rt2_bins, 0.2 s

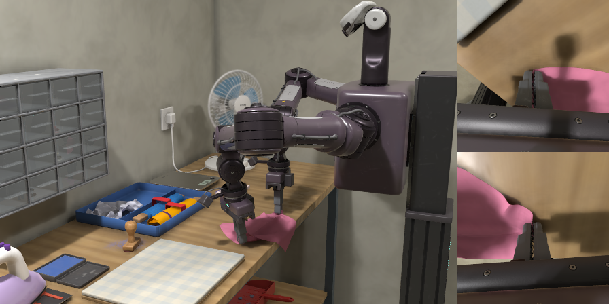R 324 -21 841, -3 7 -100, 2 -100 -7, 2. L 344 228 841, -8 -17 -98, 76 -65 5, 2. Base. Camera -156 1450 1405, 39 -89 -24, -92 -40 -1

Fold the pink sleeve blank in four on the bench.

0 137 128 127 128 127 130 255 137 127 128 128 127 130 248 128 128 128
